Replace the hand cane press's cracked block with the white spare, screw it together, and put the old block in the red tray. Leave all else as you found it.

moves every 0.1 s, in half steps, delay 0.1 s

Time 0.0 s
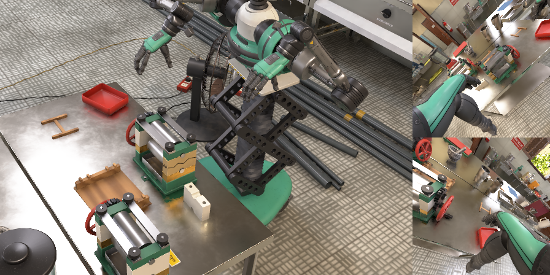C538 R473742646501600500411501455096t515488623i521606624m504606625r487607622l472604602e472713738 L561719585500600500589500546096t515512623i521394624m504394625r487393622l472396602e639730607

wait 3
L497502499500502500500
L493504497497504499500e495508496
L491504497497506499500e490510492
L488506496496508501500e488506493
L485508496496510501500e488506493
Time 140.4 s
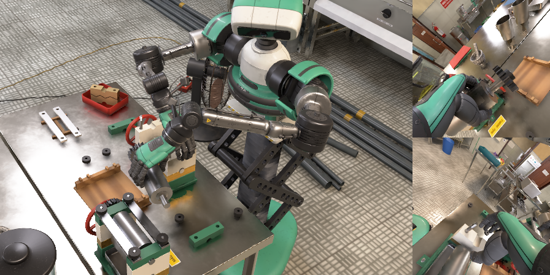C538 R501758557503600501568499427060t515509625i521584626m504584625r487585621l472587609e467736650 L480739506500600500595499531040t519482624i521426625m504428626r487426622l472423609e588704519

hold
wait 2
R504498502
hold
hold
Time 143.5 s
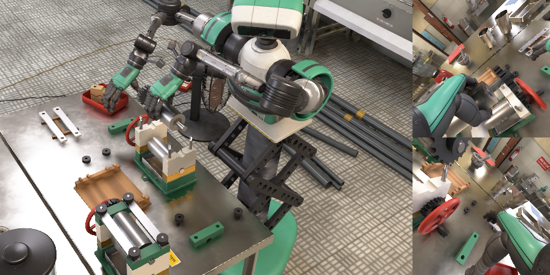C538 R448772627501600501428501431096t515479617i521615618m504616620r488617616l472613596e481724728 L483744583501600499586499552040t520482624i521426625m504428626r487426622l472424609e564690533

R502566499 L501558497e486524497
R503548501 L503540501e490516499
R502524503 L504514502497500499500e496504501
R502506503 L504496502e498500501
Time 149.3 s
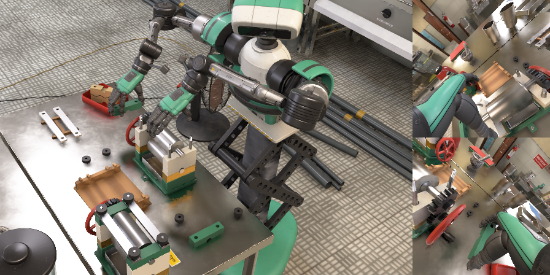C538 R455760617500600500427501432093t514491624i521586628m504613623r487611620l472598606e475726720 L496740559501600499587500550096t515522618i521385618m504384620r487384616l472388597e586693523

R531392463 L555488399500500500500
R533396459t496526503m501476503r501488503e458486425 L553510403
R538402453e459476417 L551538406500502500500
R547424440 L548562413
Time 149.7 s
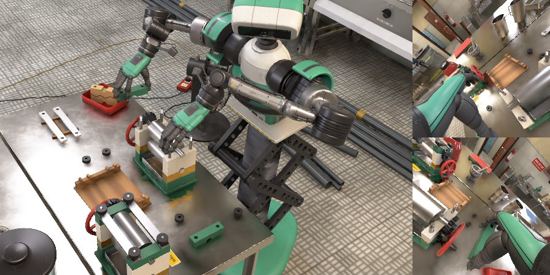C538 R461742610501600500427501432093t514491624i521586628m504613624r487611620l472598606e466724706 L505742541501600499587500549096t515522618i521385618m504384620r487384616l472388597e605701519

R558456425 L544576418
R565490416 L543584424500500500500
R562510420 L541584425
R550524438 L540582426
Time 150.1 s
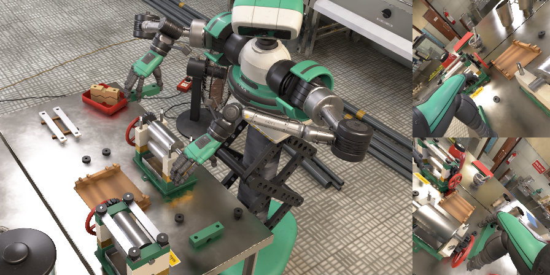C538 R473737594501600501427501432093t514491624i521586628m504612624r487611620l472598606e461722683 L513759525500600499587500549096t515522618i521385618m504384620r487384616l472388597e619712519

R531532463500498500500 L541582427501502502500
R513530484 L540584433
L535582441
L525574457
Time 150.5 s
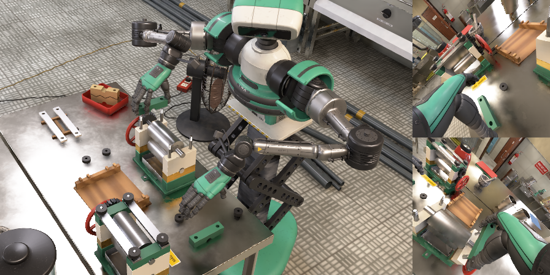C538 R478743589501600501428501431093t514491624i521586628m504612624r487611620l472598606e461724678 L520776511500600501588500548096t515522618i521385618m504384620r487384616l472388597e628719521

Rt496525504 L513560477
L504540492
hold
hold
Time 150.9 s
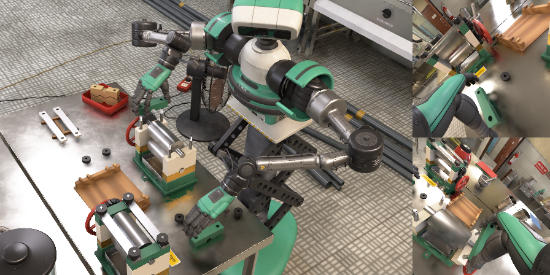C538 R477743589501600501428501431096t513488623i521586628m504612624r487610620l472598606e461724678 L522785507499600501588500548096t515522618i521385618m504384620r487384616l472388597e629721521

Rt497527505m502478503r501490503
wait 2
L500500500
R500500500r501489503 L499500498
hold
L500500500
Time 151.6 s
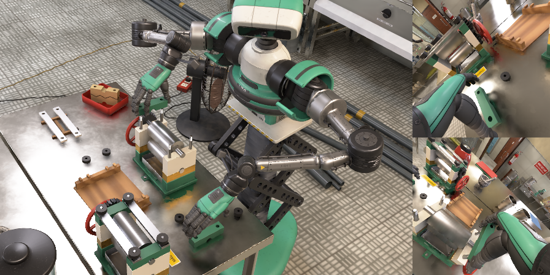C538 R477743589501600501428501431096t513488623i521586628m504612624r487610620l472598606e461725678 L522785507499600500588500548096t515522618i521385618m504384620r487384616l472388597e628721521

R500498500t498526504r501488503
hold
R500500500 L500502500
R501508502496500498500t497526504m501478502 L501520502e493496497
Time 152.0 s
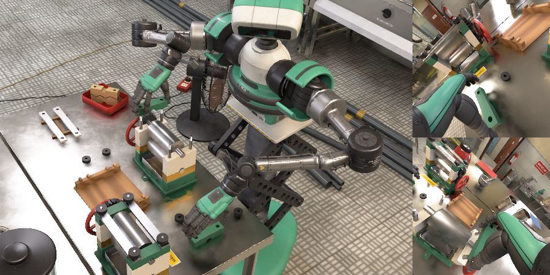C538 R477743589501600501428501431094t514489623i521586628m504611624r487609621l472598606e461725678 L522785507499600500588500548096t515522618i521385618m504384620r487384616l472388597e628721521

R502518503493498497500 L499538503
R502520503 L499542503
R501516502 L501538502
R501510502499500498500 L501522502
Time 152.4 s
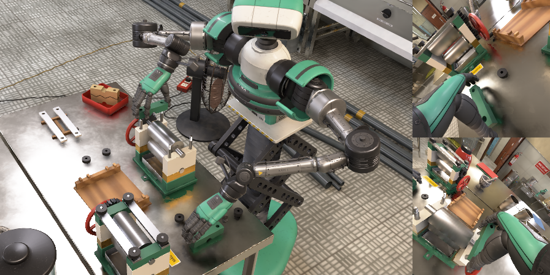C538 R478747589502600498428500430094t514489623i521586628m504611624r487609621l472598606e461727681 L521793508499600501588500548096t515522618i521385618m504384620r487384616l472388597e626721520

hold
hold
hold
R500512500
R500530500
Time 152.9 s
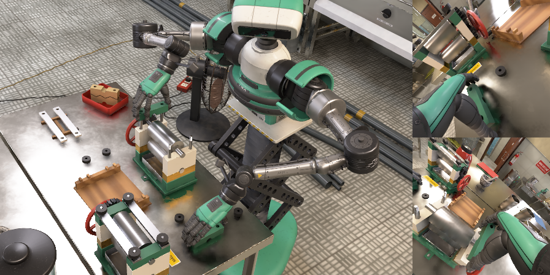C538 R478748589503600497428500430094t514489623i521586628m504611624r487609621l472598606e461728682 L521794508499600501588500548096t515522618i521385618m504384620r487384616l472388597e626721520

R500542500
R500544500e502512511
R502538499
R501528502
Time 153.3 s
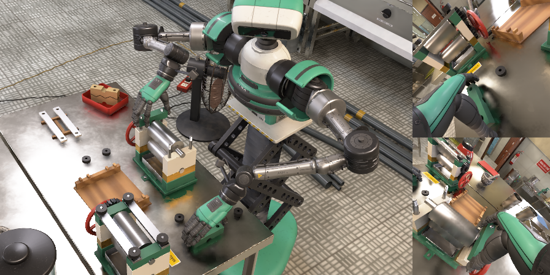C538 R478757589503600498428500430094t514489623i521586628m504611624r487609621l472598606e461731684 L521794508499600501588500548096t515522618i521385618m504384620r487384616l472388597e626721520

R501514502
hold
hold
Rt499513503m501489502r501494502 L500500500
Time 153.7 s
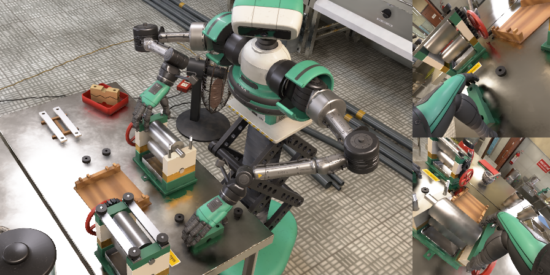C538 R478759589503600497428500430096t515489623i521588628m504611624r487609621l472598606e462732684 L521794508499600501588500548096t515522618i521385618m504384620r487384616l472388597e626721520

Rt501500500i500499500m500499500r500499500
Rt500499499i500501500m500501499r500501499l500501500
Rt500499499i500502500m500501499r500502499l500502499
Rt499499499i500502501m500502499r500502499l500502499
Rt499497498i500502500m500503498r500503498l500503499
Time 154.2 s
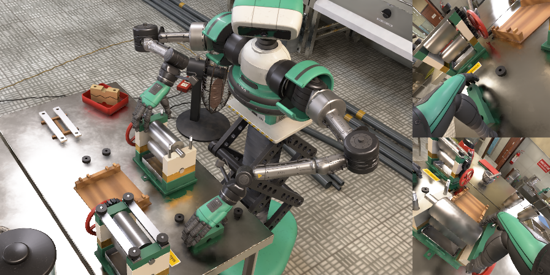C538 R478759589503600497428500430096t515486622i521591628m504614623r487612619l472599605e462732684 L521794508499600501588500548096t515522618i521385618m504384620r487384616l472388597e626721520

Rt500492496i500517494m500506495r500507495l499513491
Ri500521492m500504496r500505496l500512492
Ri500518493m500500499r500502499
Ri500510496l500504497
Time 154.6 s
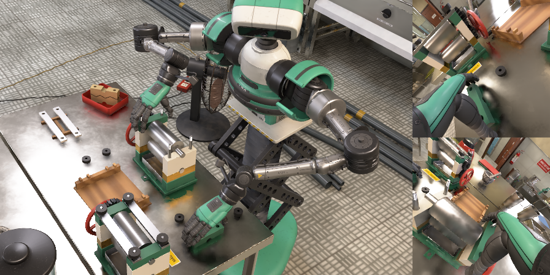C538 R478759589503600497428500430096t515479618i521612620m504617619r487617616l472612597e462732684 L521794508499600501588500548096t515522618i521385618m504384620r487384616l472388597e626721520

R500488500
R500470500i500502499
R500448500i500501499
R500432500
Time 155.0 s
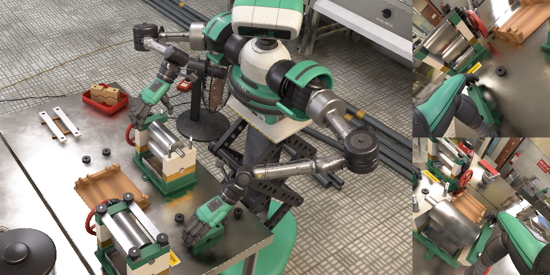C538 R478754589503600497428500431096t515479618i521614619m504616620r487616616l471613596e461730683 L521794508499600501588500548096t515522618i521385618m504384620r487384616l472388597e626721520

R503430501t500499500
R503442501
R500462500
R500482500
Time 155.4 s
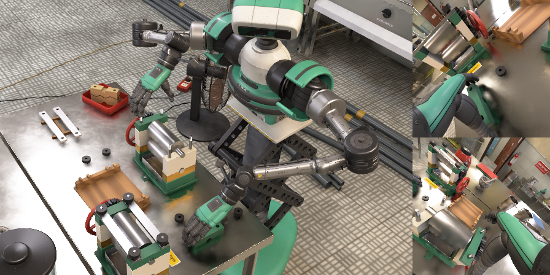C538 R478742589503600497428500430096t515478618i521615619m504616620r487616616l471613596e461725680 L521794508499600501588500548096t515522618i521385618m504384620r487384616l472388597e626721520

hold
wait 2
Rt500501500i501499501m501499500r500498500
Rt500504502i502496503m501497502r500477504l501492506
Rt500507504i502493505m502494504r501440490l503460511
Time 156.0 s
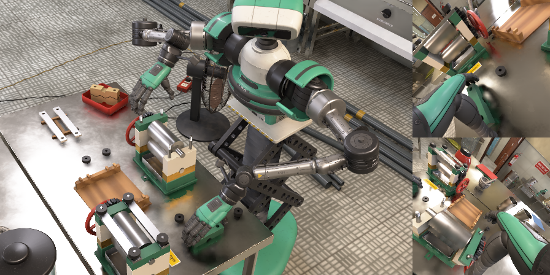C538 R478742589503600497428500430096t515478618i521614619m504616620r487614617l472613596e461725680 L521794508499600501588500548096t515522618i521385618m504384620r487384616l472388597e626721520

Rt500509505i502492505m502492505r502431461l507432492
Rm501493503r502456451l506440463
Rr501485467l502469457
Rr501498489l502494475
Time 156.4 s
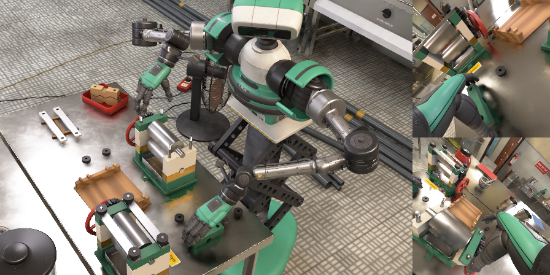C538 R478742589503600497428500430096t515488623i524606624m506607625r489541573l478538570e461725680 L521794508499600501588500548096t515522618i521385618m504384620r487384616l472388597e626721520

Rr501500497
Rr501500498l501500498
Rr500500498l501500498
Rr500500498
Rr500500498l500500498
Rr500500498
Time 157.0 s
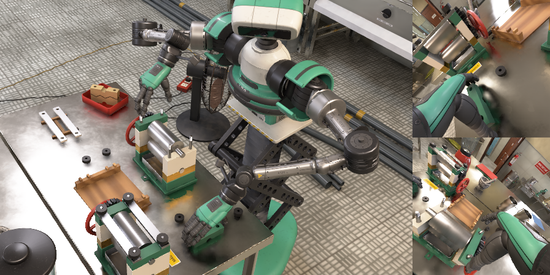C538 R478742589503600497428500430096t515488623i524606624m506606625r490540568l479538561e461725680 L521794508499600501588500548096t515522618i521385618m504384620r487384616l472388597e626721520

R492500503t500509501i500493501m500495500l500501498 Lt500495503i500503503m500504503r500503503l500510507
R475500509t500514501i500487501m500489500l500501499 Lt500490506i500509506m500510506r500509506l500514509
R453500516501502502500t500514500i500486500m500487500 Lt500489505i500513506m500512504r500512505
R432498524t500512500i500489500m500487500e504498545 Lt500488504i500515504m500503501r500514503l500503502
R413498529501504502500t500513500i500488500m500488500e506496553 Lt500495501i500501500m501502500r500501500l500498499
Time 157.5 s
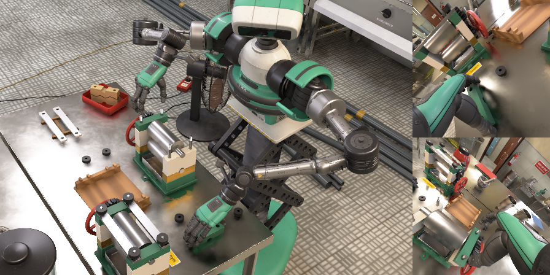C538 R471742591502600498428500431074t515503624i524591625m506594625r490540567l479539560e461725685 L521794508499600501588501548096t515515622i521396625m503391624r487393621l472401605e626721520

R401498532500504500500t500514500i500487500m500488500 Lt499484504i500502501m501505501r501503501
R397498532500504500500t500513500i500488500m500488500 Lt499474504i500507502m501509501r501506502
R396500535500504500500t500510500i500489500m500488500 Lt499471504i500512503m500512502r501502501
R398502534501504502500t500502500i500495500m500490500 Lt499472504i500512502m501518502r501504501
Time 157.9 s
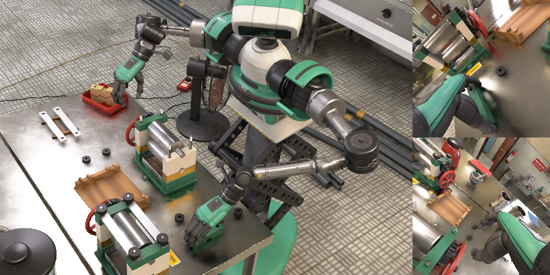C538 R449742599503600498426501433040t515520624i524574625m506576625r490540567l479539560e463725695 L522794508499600501588500548096t517508624i521405627m503388623r487390620l472399604e626721520

R397506532501504502500t500502500i500497500m500495500 Lt498471504i500510502m501523503r501508502l500504502
R398516531501504502500t500499500m501500500 Li500506501m501524503r501510503
R401530532501504502500t501509498i499494499m500497499r500500498l500500499 Lt497470503i500502500
R406544531499506503500t500502500i500499500m500499500r500500499l501500500 L500496500t496469503i500498499
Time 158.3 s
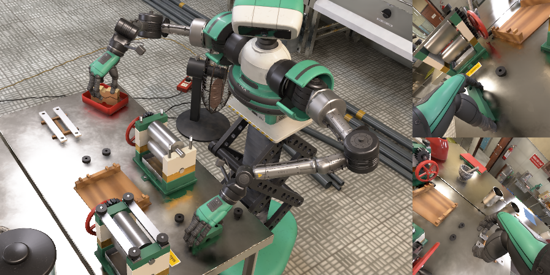C538 R428745606502600499424501435032t515523624i524569625m506571625r490540566l479539559e464727699 L521793508499600501588500548094t517509624i521413628m503387623r487389620l472402606e626721520

R411556528t500507499i500496499m500496499r500500499l500500499e504508514 L500476500
R415560527501504502500t499498501i500502501m500501501r500500501l500500501 L496454508t495472503i500503501m502524503
R418562528501504502500m500501501 L487432528
R419564527501504502500 L478422550
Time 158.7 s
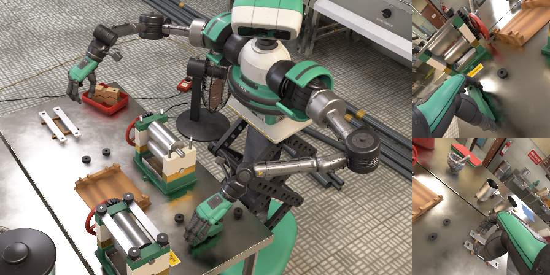C538 R410757612502600500422501437030t515525624i523569626m506570625r490540566l479539560e465729701 L521786510499600501588500548093t516508624i521414629m503387623r486389620l472403606e627720521

R417564526501504502500t500498500i500501500 L469422569
R417566526501504502500 L464424576e463470488
R417564526499504503500 L464426579t495473503r502511503
R423566525498504501500 L465426578
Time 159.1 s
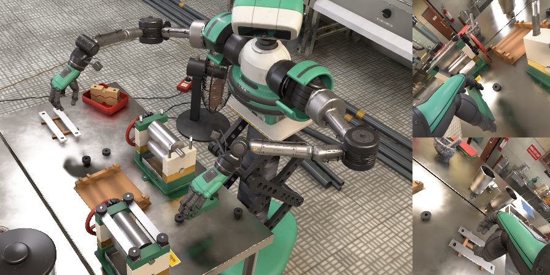C538 R395769617501600501421501439032t515523624i523570626m506570626r490540566l479539560e464733697 L515772523499600500588500548093t516508624i521416629m503387623r487389620l472403606e621715519

R434566520500504500500 L466428580
R451564513501504502500 L465426578
R473552506 L465426578e438454498
R491538501 L466426580e433448504
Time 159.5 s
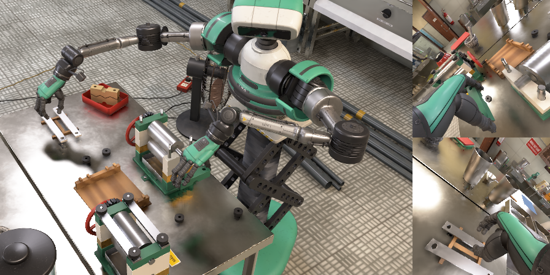C538 R382782621501600501419501441032t515523624i523570626m506570626r490540566l479539560e464737692 L509758539500600500588500548093t515509624i521416629m503387623r487389620l472403606e609708517

L466426580t494473503m502524503e432444509
R502504499 L468428579
L469436573
L474456563
